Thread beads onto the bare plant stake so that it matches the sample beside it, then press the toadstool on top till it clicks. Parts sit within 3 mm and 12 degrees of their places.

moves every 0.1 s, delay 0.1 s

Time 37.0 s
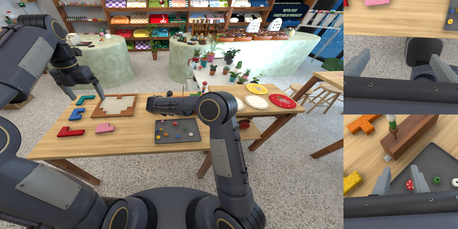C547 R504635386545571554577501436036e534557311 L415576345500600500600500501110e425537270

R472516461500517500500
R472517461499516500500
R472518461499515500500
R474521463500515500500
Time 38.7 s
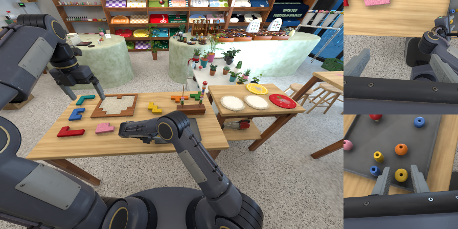C547 R481663356564571530542500409036e503578311 L415576345500600500600500501110e425537270

hold
R501499499500500500484
hold
hold
hold
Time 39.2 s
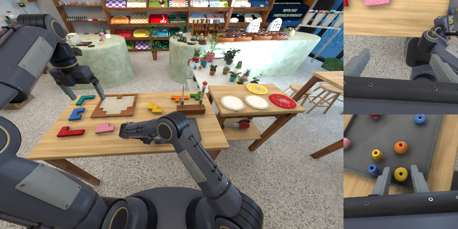C546 R481664356564571530542500409031e503579311 L415575345500600500600500501110e425537270

hold
hold
R501499499500500500494
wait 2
R501483500
R502467501500499501500
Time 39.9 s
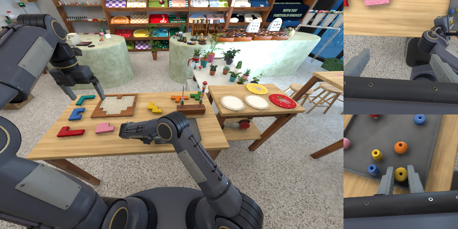C546 R481664356564570530542500409024e503579311 L415575345500600500600500501110e425537270

R507456508500496501500
R514456516500493500500
R520459525500490500500
R524462530500488500500
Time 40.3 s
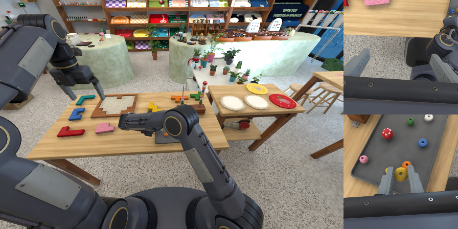C546 R484648359562571533547500412023e509569309 L415575345500600500600500501110e425537270

R526465532500487500500
R526465533501486500500
R525466532501486500500
R525465532500487500500
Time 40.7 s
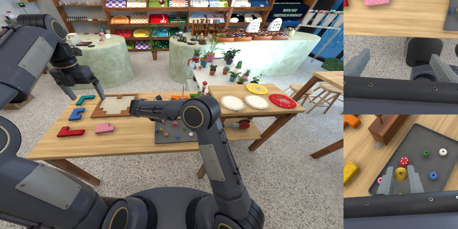C547 R494632373554571545564500423023e523559308 L415575345500600500600500501110e425537270

R525465532500487500500
R525465532501486500500
R525465532501486500500
R526465532500486500500
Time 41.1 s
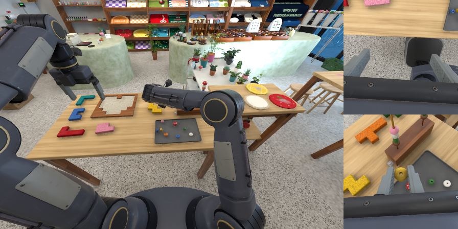C547 R506616389543571556579500439023e536553307 L415575345500600500600500501110e425537270

R525466532500488500500
R524467531500489500500
R520472528501491500500
R515480522501493500500
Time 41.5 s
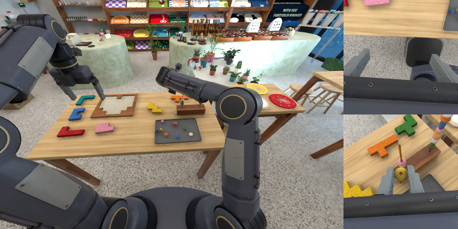C547 R516602403533571562589499454023e546551307 L415575345500600500600500501110e424537270

R508489511501496500500
hold
R501499499
hold
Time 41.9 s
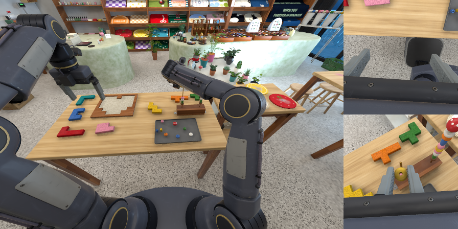C547 R519598408530570564591500458023e549551308 L415575345500600500600500501110e424537270

R501500500
R504500506
R507500511
R508501513e502510511
R506501511e502509510
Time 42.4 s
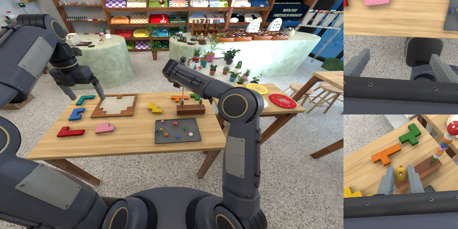C547 R520598410530571564591500458023e549553309 L415575345500600500600500501110e424537270

R505502507e501506507
R502502503e499503503
R501504500
R501504499
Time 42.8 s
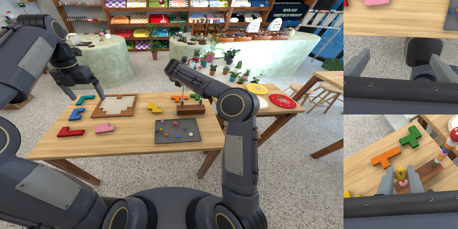C547 R522599414530571564591500458023e549555312 L415576345500600500600500501110e424537270

R501503499
hold
hold
hold
